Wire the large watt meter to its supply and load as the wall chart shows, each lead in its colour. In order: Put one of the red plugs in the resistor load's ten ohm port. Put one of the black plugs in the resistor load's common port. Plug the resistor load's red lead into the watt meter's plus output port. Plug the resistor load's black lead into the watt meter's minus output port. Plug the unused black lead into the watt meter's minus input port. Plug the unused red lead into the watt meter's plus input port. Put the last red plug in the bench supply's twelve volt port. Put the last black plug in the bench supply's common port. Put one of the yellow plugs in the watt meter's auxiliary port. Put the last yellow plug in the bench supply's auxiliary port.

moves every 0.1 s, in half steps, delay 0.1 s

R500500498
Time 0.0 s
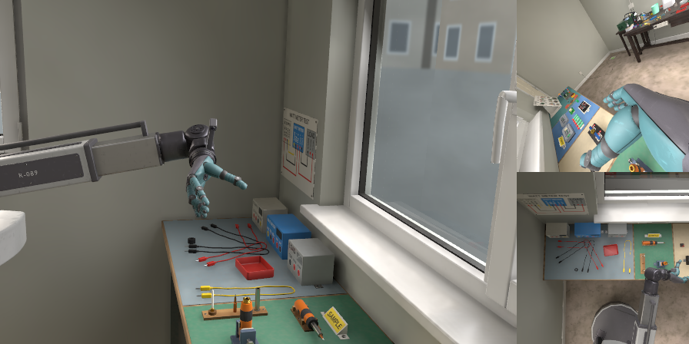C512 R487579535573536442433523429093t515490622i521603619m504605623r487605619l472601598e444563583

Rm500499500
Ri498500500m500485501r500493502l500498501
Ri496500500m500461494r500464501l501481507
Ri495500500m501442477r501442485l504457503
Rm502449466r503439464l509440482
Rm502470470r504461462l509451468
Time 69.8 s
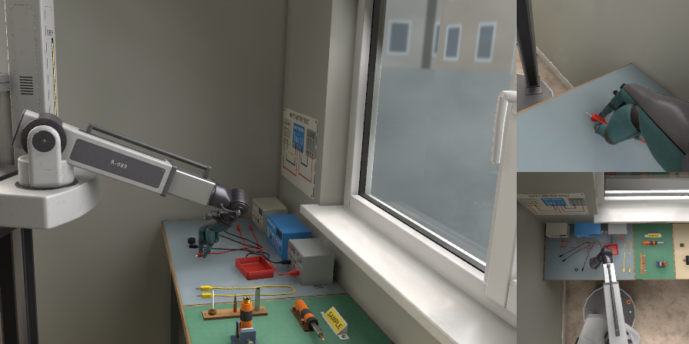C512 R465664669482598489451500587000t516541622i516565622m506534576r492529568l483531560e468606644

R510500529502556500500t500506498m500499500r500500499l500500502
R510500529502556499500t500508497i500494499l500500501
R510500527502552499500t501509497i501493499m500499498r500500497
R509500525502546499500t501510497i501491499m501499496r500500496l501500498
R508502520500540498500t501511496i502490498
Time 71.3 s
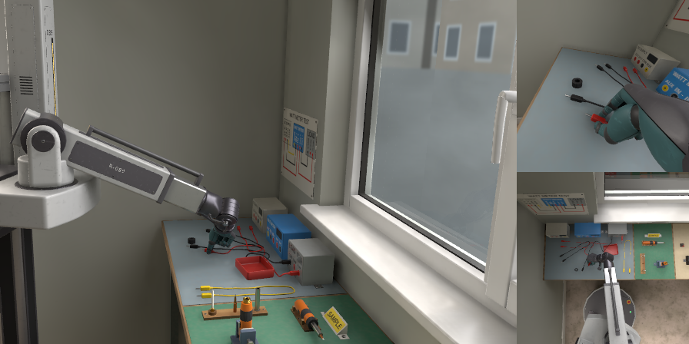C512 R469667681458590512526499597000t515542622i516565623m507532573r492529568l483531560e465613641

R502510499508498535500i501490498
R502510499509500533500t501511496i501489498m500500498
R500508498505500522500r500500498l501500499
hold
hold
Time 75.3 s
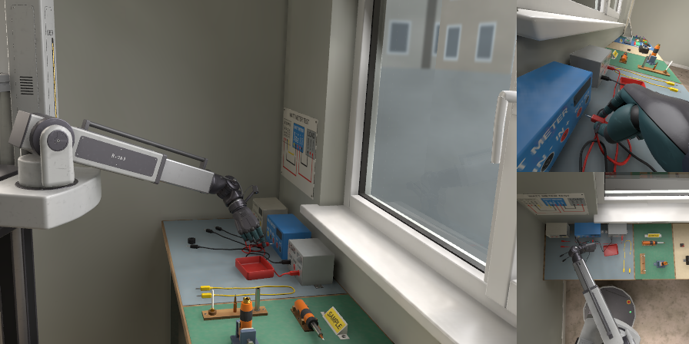C512 R513661687546588510521500402000t516541622i516563622m507533571r492529564l483531557e463610694

hold
hold
R506500499
R513502499
R515502497
R513502497
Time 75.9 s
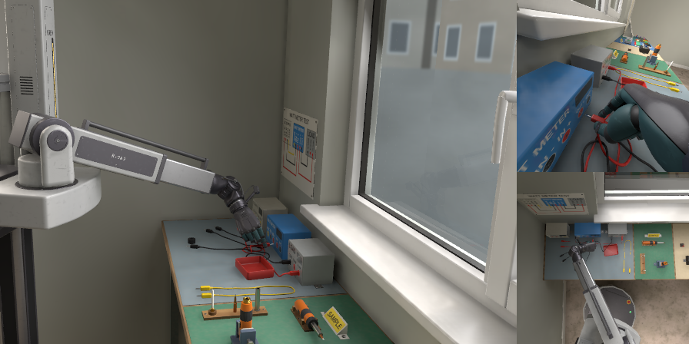C512 R514662687546588510521500402000t516541622i516564622m507533571r492529564l483531557e464610694

R511500498
R510500500
R508500502
R508500500
hold
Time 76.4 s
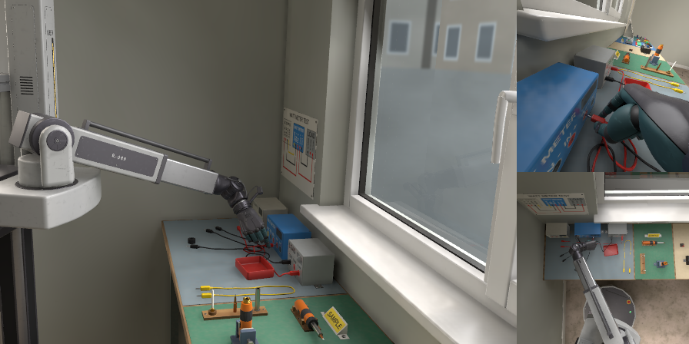C512 R517662687546588510521500402000t516541622i516564622m507533571r492529564l483531557e466611694

hold
hold
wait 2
R504498501
R506498501500502500500
R508498500500506500500
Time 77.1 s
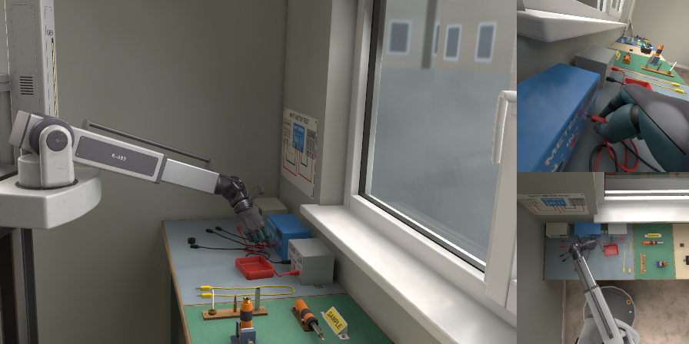C512 R517662688546588510521500402000t516541622i516564622m507533571r492529564l483531557e467611694

R508500500500506500500t502511496i501491498
R508500500t503513495i502489498m500499499
Rt503515494i502487497
Rt503516493i502485496
R502500499t503517492i502483495
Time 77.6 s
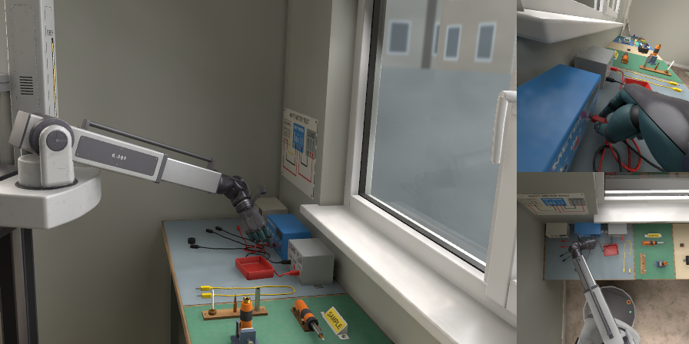C512 R518662688546588508518500402000t515542622i516564622m507533571r492529564l483531557e469611696

Rt505523489i504477493
R502500500500502498500t507537476i508461482m500500501l501500502
R503500503500504498500t510546463i512451470
R505500503500504500500i511450469m501500500l501500501
R505500503502506500500i512450469m500500499
R507500504502516500500t510542466i512448468l501500500
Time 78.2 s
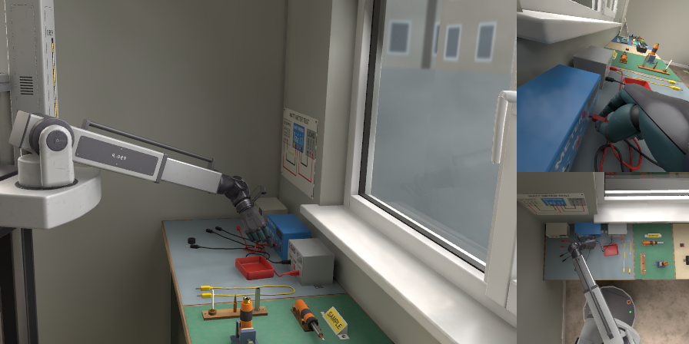C512 R519662688547588507516499401000t515545621i515565623m507533572r492529564l483531557e469611697

R509500504500524500500i513447467m500499499
R513502505500530500500
R515502506500532500500
R517500506500526500500t512539469
R517500506500516500500
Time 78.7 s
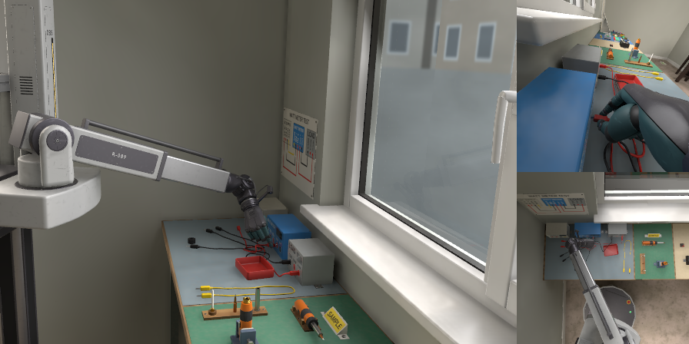C512 R520662689547588496493500400000t512548619i515567623m506533571r492529564l483531557e477611704

R519502507500508500500t514537471i513444466
R521502507
R519502509t514538467i512445468m501499499
R514500510
R516500510t514536470i512443467
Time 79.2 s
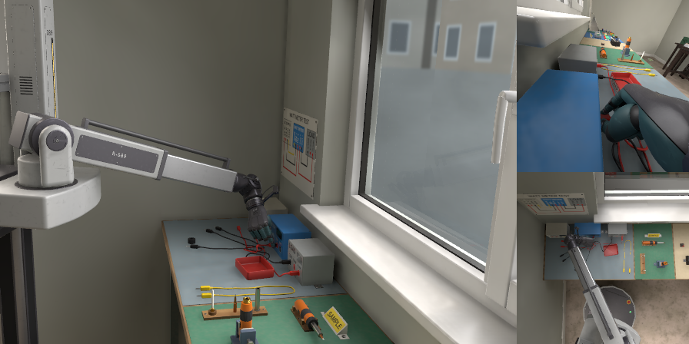C512 R522662690546588492485499401000t509551617i515570623m506533571r492529564l483531557e482612707

hold
R516498504
R514498501
hold
R510500502
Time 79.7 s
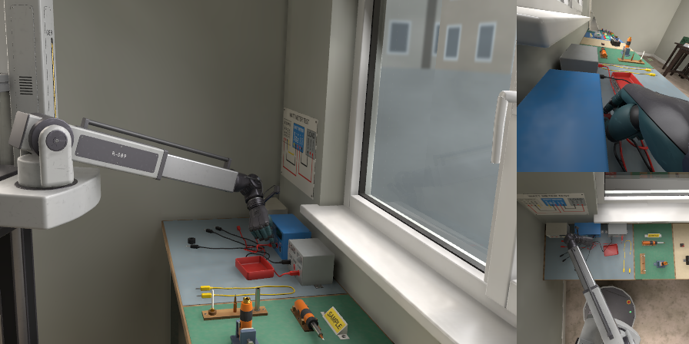C512 R523662691546588492484499401000t508554616i515572623m505533571r492529564l483531557e483612708

R506500501500496498500
R502500499500494498500
hold
hold
R506498499t511528480i508453481r500500499
Rt504510495i502483497m501500500l501500500
